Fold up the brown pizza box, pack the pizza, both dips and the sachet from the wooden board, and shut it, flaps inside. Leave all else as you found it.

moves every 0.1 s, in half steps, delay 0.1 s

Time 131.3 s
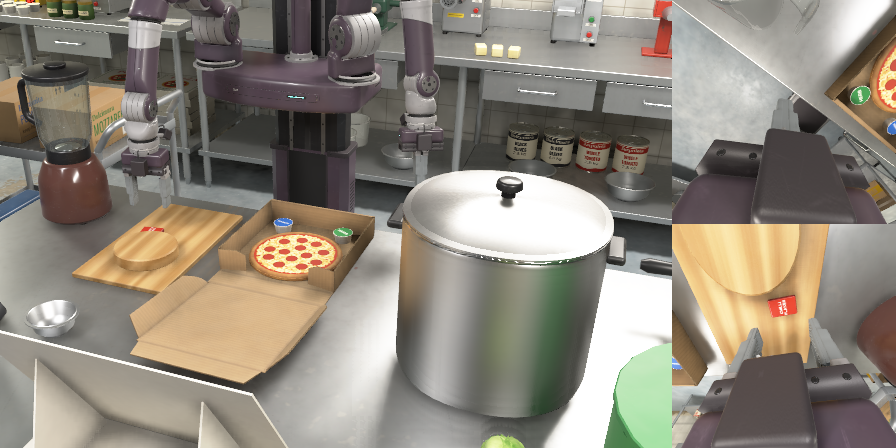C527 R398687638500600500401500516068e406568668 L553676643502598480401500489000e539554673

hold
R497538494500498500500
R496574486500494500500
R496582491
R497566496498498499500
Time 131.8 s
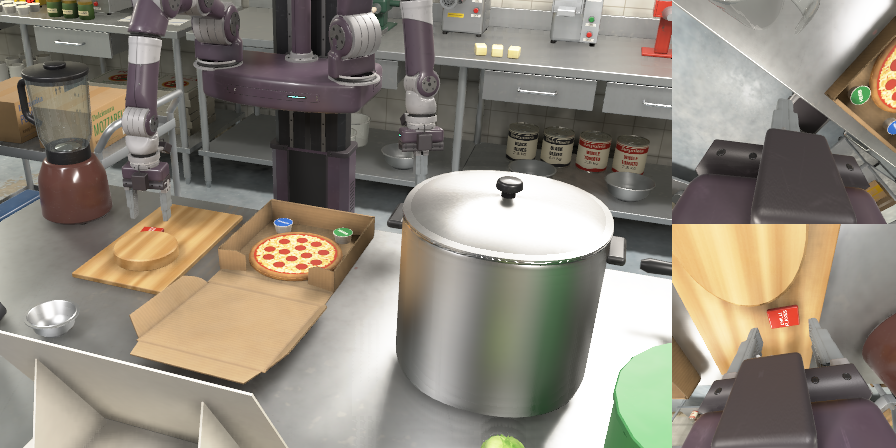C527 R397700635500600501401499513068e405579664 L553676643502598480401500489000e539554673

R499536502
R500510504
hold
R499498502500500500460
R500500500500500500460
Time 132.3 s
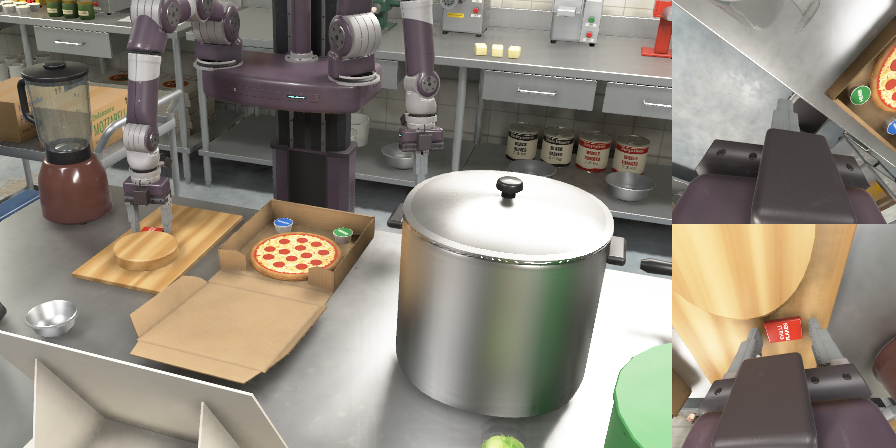C527 R397704636500600500401500513068e404584663 L553676643502598480401500489000e539554673

R500500500500500500460
hold
hold
R498498503500500500460
R498498503500500500490
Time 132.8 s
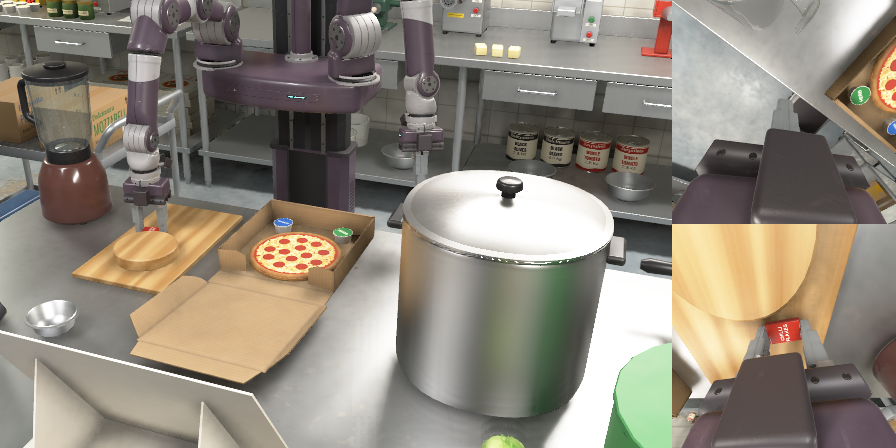C527 R397704635500600501401500513043e404584663 L553676643502598480401500489000e539554673

R499498502498500499490
R501498503498500499490
R501498503500500500490
R499498502500500500490
hold
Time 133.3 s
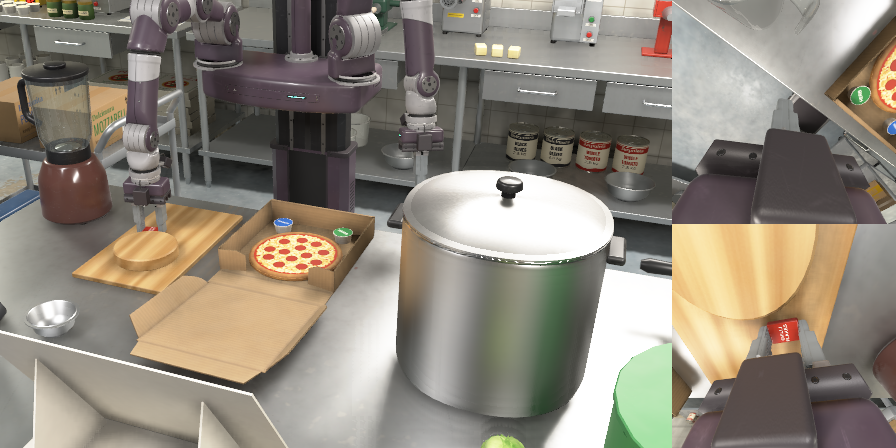C527 R397704636500600500401500513041e404584663 L553676643502598480401500489000e539554673

hold
hold
hold
R502454501
R506412501
R527404506502502501500
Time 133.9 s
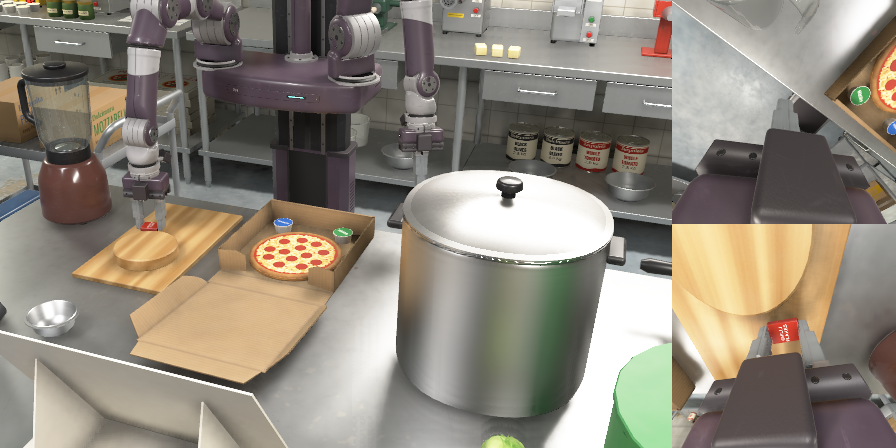C527 R397698635500600499401500513041e405581664 L553676642502598480401500489000e539554673

R551422508502504501500
R578450507500504500500
R596476508501506498500
R605490509501508498500
R609496511501508498500
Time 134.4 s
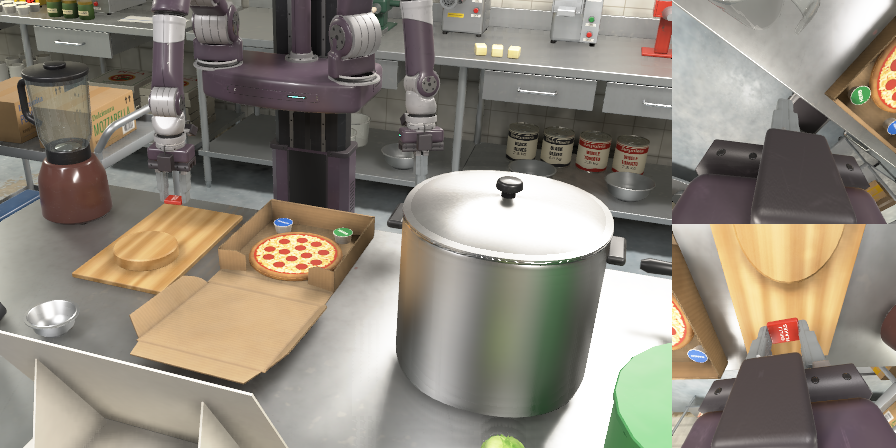C527 R418684637499600500402499518041e420564668 L553676643502598480401500489000e539554673

R610498511501506498500
R610498513501506498500
R608500512501508498500
R609500511499508497500
R610498509499508497500
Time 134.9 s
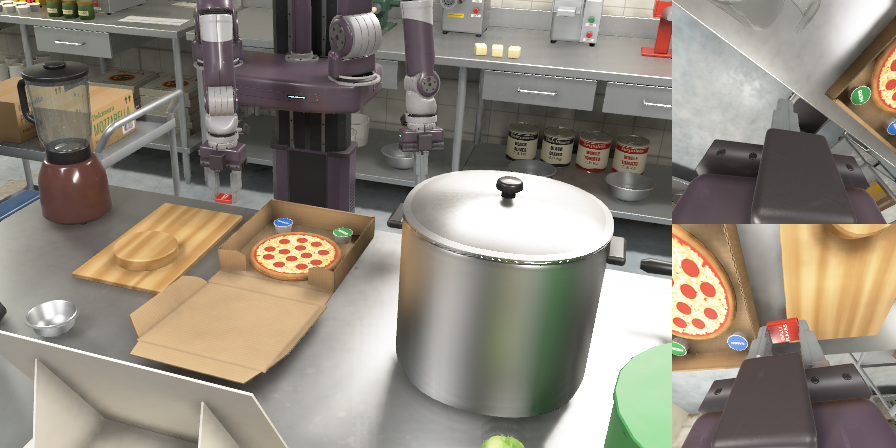C527 R444684639499600501403499524041e436564669 L553676643502598480401500489000e539554673

R609498511499508497500
R608500512500508500500
R608500512500508500500
R609500511499506497500
R607506510499506497500
